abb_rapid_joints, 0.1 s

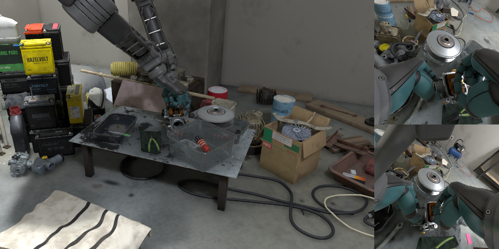R joints 45 0 -102 57 13 -69 113, 476 28 97, 0 0 -100, 93 -38 0, 0, tips 18 38 107, 19 53 109, 7 43 74, -10 40 66. L joints 57 16 -135 52 51 9 119, 477 65 59, -28 -70 -66, -89 -8 46, 17, tips 14 -24 124, 15 -67 125, 7 -45 63, -10 -43 56. Torso joints 10. Base. Camera 459 -1126 639, 4 89 -46, 100 -4 2
T_ROB_R: MoveAbsJ [44.8,-0.1,-102.4,57.1,13.2,-68.7,113.2], vmax, fine, tool0;
T_ROB_R: g_MoveTo 0.0;
T_ROB_R: Set_thumb [17.9,38.5,106.5];
T_ROB_R: Set_index [19.3,52.9,108.7];
T_ROB_R: Set_middle [6.5,43.3,73.9];
T_ROB_R: Set_ring [-9.9,40.1,65.9];
T_ROB_L: MoveAbsJ [57.2,15.8,-134.8,52.1,51.0,8.7,119.5], vmax, fine, tool0;
T_ROB_L: g_MoveTo 17.2;
T_ROB_L: Set_thumb [14.5,-23.8,123.9];
T_ROB_L: Set_index [14.8,-67.0,124.8];
T_ROB_L: Set_middle [6.8,-45.2,63.0];
T_ROB_L: Set_ring [-9.9,-42.7,56.1];
Set_torso [9.7];
Set_base [0.0,0.0,0.0];

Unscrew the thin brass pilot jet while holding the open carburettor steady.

T_ROB_R: MoveAbsJ [44.7,-0.1,-102.5,57.1,13.2,-68.7,113.3], vmax, fine, tool0;
T_ROB_R: Set_thumb [17.9,37.5,106.6];
T_ROB_R: Set_index [19.3,51.9,107.7];
T_ROB_R: Set_middle [5.7,44.0,73.6];
T_ROB_R: Set_ring [-9.9,40.2,65.3];
T_ROB_L: MoveAbsJ [57.2,15.9,-134.6,52.2,51.0,8.7,119.4], vmax, fine, tool0;
T_ROB_L: g_MoveTo 2.0;
T_ROB_L: Set_thumb [15.0,-33.0,122.0];
T_ROB_L: Set_index [15.7,-59.8,123.2];
T_ROB_L: Set_middle [6.8,-44.7,63.4];
T_ROB_L: Set_ring [-9.9,-42.8,56.4];
